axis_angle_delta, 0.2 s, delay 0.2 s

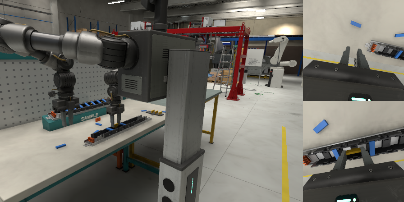R 372 -10 55, 0 0 -100, 11 -99 0, 43. L 353 301 145, 0 0 -100, 11 -99 0, 22. Base. Camera -505 712 476, 62 -75 -23, -76 -64 4

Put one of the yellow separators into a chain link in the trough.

right position: 0.0 -0.1 -0.3; rotation: 0.72 -0.68 0.16 0.2; gripper: 3.4
left position: 0.0 0.0 0.0
base: 0.0 0.0 0.0
